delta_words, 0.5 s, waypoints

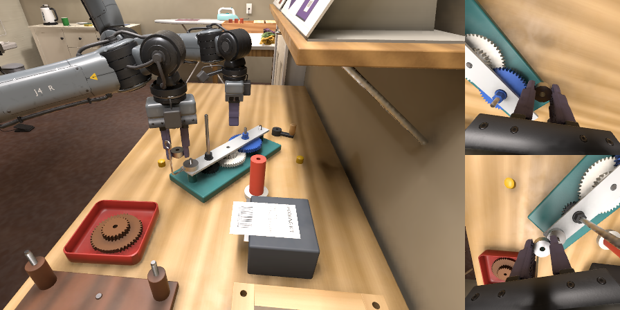R -123 304 487, 0 100 -1, 97 0 23, 27. L 4 325 704, -1 100 0, 0 0 100, 27. Base. Camera 409, 0 54 84, 100 0 0

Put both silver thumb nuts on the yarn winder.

R right 27 down 2 away 1 cw 1 close 26 L right 80 up 6 near 21 tipaway 0 close 27 B500500500
